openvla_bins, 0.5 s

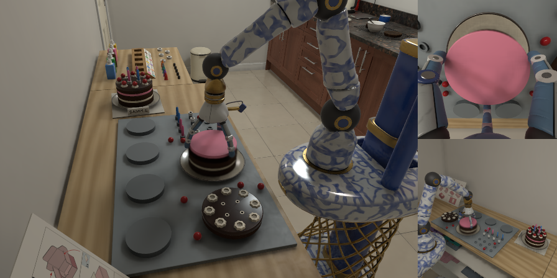R 13 10 985, -2 84 55, -29 52 -80, 142, tips 0 -83 145, 72 41 146, -72 41 146. Base. Camera 645, 2 -84 -55

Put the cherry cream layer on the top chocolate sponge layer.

128 134 132 128 128 128 242 128 128 128 128 128 128 128 128 128 128 128 128
